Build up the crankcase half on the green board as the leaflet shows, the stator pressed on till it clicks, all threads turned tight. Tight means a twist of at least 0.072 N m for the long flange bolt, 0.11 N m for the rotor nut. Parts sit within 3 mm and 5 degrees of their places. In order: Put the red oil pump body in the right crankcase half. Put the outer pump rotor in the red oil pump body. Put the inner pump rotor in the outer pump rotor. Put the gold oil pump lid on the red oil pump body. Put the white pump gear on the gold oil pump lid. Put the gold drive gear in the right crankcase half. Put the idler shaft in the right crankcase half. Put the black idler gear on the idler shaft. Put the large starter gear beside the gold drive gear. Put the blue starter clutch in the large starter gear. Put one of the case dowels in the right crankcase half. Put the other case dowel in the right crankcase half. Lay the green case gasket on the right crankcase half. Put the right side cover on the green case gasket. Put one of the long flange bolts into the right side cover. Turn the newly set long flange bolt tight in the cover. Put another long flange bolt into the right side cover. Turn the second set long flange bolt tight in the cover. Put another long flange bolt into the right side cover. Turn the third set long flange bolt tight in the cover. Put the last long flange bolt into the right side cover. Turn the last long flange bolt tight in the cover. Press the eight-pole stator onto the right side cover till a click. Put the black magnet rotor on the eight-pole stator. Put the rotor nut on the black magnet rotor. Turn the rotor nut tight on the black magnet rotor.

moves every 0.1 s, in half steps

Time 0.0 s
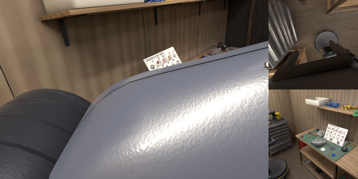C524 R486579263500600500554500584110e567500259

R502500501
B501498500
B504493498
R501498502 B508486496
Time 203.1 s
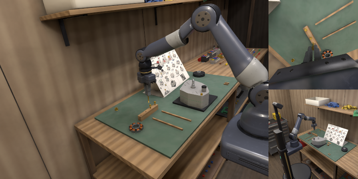C524 R505614475499600500557501418009e569518434

R548488535500430500500
R548490535500428500500
R547494533500430500500
R547492533501430499500
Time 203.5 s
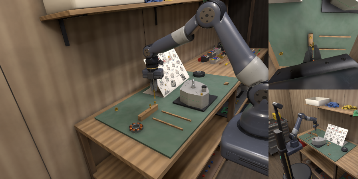C524 R516612483499600500593501464009e574515436

R548492535501430499500
R548492535500430500500
R547494533500428500500
R547492533501428499500
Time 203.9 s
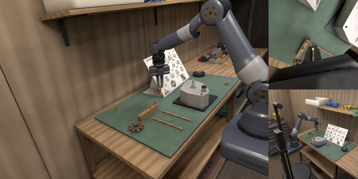C524 R525611490499600500599501511009e579514438

R548492535501428499500
R548492535500428500500
R547492533500430500500
R547492533501430499500
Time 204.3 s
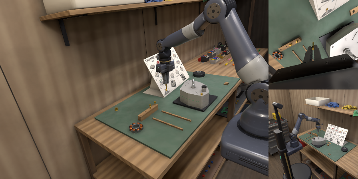C524 R536609498499600501576500565009e584513440

R548492535501428499500
R547494533499428499500
R547492533499428499500
R547492533500430500500
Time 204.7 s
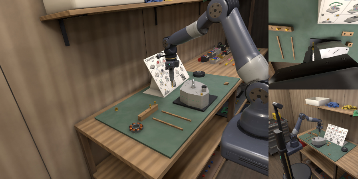C524 R546608506500600500531500595009e588512443

R547492533503430500500
R547492533501428499500
R547492533500428500500
R547494533500430500500
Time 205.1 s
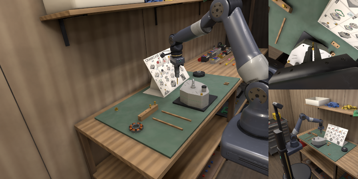C524 R556606514499600500478499597009e592513446

R547494533501430499500
R547494533501428499500
R548492535500428500500
R547492533500430500500
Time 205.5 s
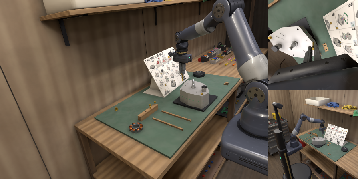C524 R566605522499600501431499572009e596514449

R547492533501430499500
R545492532501430499500
R545494532500430500500
R545498532500432500500
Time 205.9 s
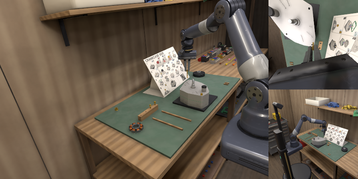C524 R575604528499600501406499533009e600515453

R534510523501450499500
R518520514501470499500
R507516505500484500500
R503504500
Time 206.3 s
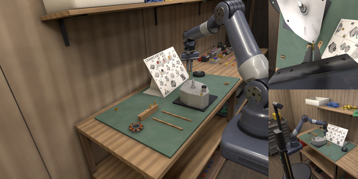C524 R580607532499600501400499506009e601517456

hold
R501498499
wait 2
R500500497
hold
